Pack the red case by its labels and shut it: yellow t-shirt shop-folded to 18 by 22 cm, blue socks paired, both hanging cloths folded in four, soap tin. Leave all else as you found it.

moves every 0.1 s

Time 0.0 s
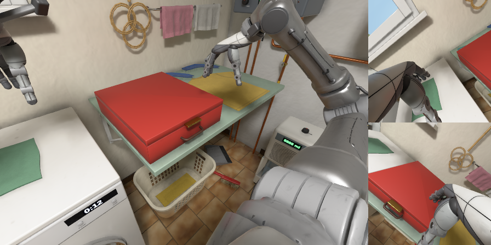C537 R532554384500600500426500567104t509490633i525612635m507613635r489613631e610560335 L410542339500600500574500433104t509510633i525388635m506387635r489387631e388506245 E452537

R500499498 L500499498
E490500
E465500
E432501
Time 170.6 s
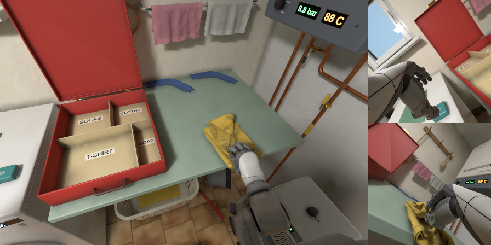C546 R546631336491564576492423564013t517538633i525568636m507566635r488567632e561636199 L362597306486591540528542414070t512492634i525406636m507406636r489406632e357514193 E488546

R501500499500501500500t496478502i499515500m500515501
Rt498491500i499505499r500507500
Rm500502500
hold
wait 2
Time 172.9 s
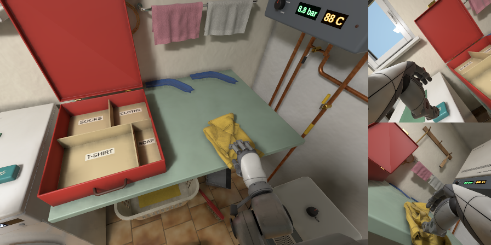C546 R547630334492564576493423564037t514524634i524577635m507577635r488577632e562635197 L362596306487591540528542414070t512492634i525406636m507406636r489406632e357514193 E488546

R501477499e502478501 L502477499e500478500
R501474500e501479501 L502474500e501477498
R501475500e501479501 L501474500e501477498
R501477499e500479500 L501476499e500478499
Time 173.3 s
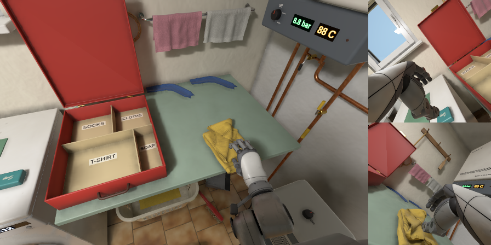C546 R546629335492564576493423564037t514524634i524577635m507577635r488577632e562635197 L362595306487591540528542414070t512492634i525406636m507406636r489406632e357514193 E488546

R502483499e498479498 L501482499e499481502
R502491500e496485498 L501490499e498488503
R501498500 L501497500
hold
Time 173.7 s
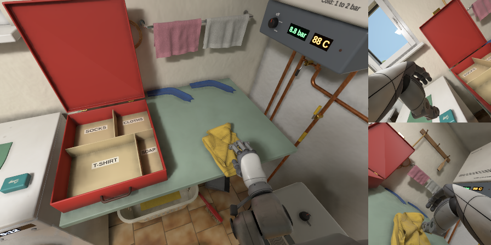C546 R547630335492564576493423564037t514524634i524577635m507577635r488577632e561635197 L362597306486591540528542414070t512492634i525406636m507406636r489406632e357514194 E488546

hold
hold
R502498518496498500500t500499500i500501500m500501500r500502500e531511529
R502497537491497499500i500502500m500502500e561518560
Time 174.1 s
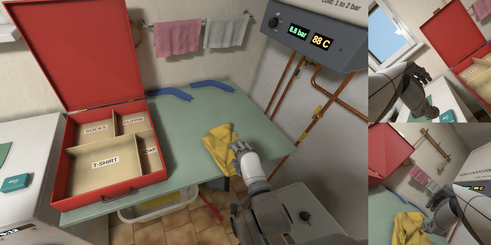C546 R547630338491566575492425565037t514524634i524577635m507577635r488577632e567637202 L363597306487591540528542414070t512492634i525406636m507406636r489406632e357514194 E488546

R504497546489497499500e564515576
R505497546489497499500t500499500e551508576
R504496544488497498500e543501576
R504495542487496498500
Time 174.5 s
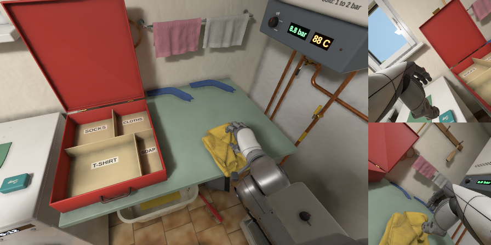C546 R547630356489578562487437577040t514523634i525579635m507579635r488579632e590641233 L362597305486591540528542414070t512492634i525406636m507406636r489406632e356514193 E488546

R505495537486496497500
R507496533486497496500
R507496530486497496500
R507496529485497496500
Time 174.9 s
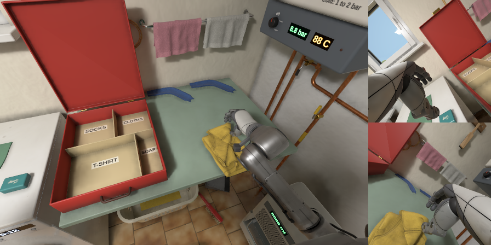C546 R550629371490590543480455587040t514523634i525579635m507579635r488579632e603634261 L362597305486591540528542414070t512492634i525406636m507406636r489406632e357514193 E488546

R506496528485496496500
R506496527486496496500
R507496524486497496500
R508497521486497496500
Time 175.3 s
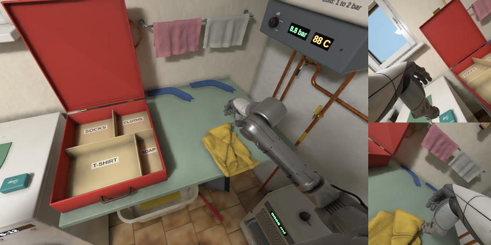C546 R553629382494597522474477594040t514523634i525579635m507579635r488579632e609623282 L362597305486591540528542414070t512492634i525406636m507406636r489406632e357514193 E488546

R508497518486497496500
R507497515488497497500
R506497511490498498500
R506498507493498498500
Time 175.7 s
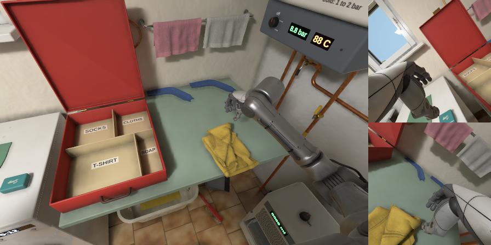C546 R556628388498600503469496595040t514523634i525579635m507579635r488579632e610614295 L362597305486591540528542414070t512492634i525406636m507406636r489406632e357514192 E488546

R504498503496499499500
hold
hold
hold
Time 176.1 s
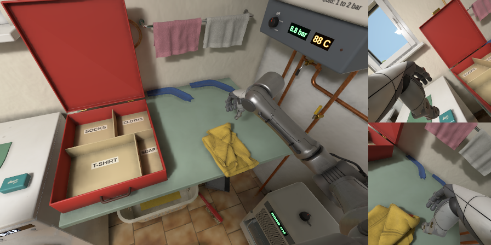C546 R557628389499600500468500595040t514523634i524579635m507579635r488579632e610612297 L362597305486591540528542414070t512492634i525406636m507406636r489406632e357514192 E488546

R486500497496495497500t500498500i500502500m500502500r500502500
R473501495491490495500
R468502495490489494500
R469503495490489493500
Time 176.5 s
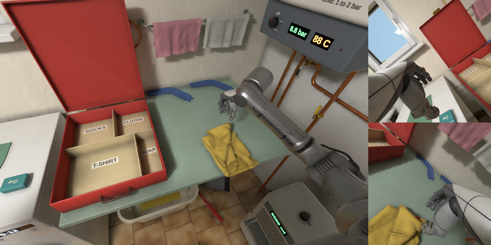C546 R548629387506599490458512590043t514521634i525581635m507581635r488581632e605609305 L362597305486591540528542414070t512492634i525406636m507406636r489406632e357514192 E488546

R473504495490489493500
R476505495490489493500
R479507495490489493500
R482508496490489493500
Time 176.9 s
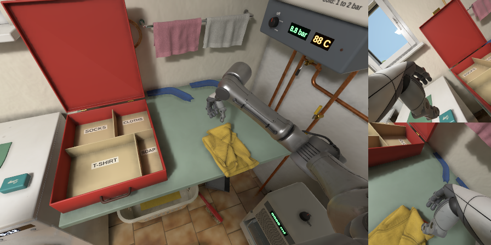C546 R537631385520595477446530579044t514521634i525581635m507581635r488581632e597604315 L362597305486591540528542414070t512492634i525406636m507406636r489406632e357514192 E488546

R485510497490489493500
R487512498490489493500
R490514498490489493500
R493517498490490494500
